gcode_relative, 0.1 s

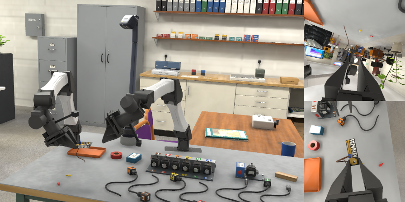R 454 -185 135, 2 56 -83, 100 -6 -2, 24. L 462 -56 168, 0 -87 -49, 99 6 -9, 28. Camera 1822 179 628, -98 -3 -20, -4 100 4

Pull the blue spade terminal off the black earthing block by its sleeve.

T1 G91 G1 X0.4 Y7.3 Z2.5 A0.6 B0.0 C-0.7 S14.2
T2 G91 G1 X1.7 Y-10.6 Z0.1 A-1.6 B-1.3 C-2.2 S28.3
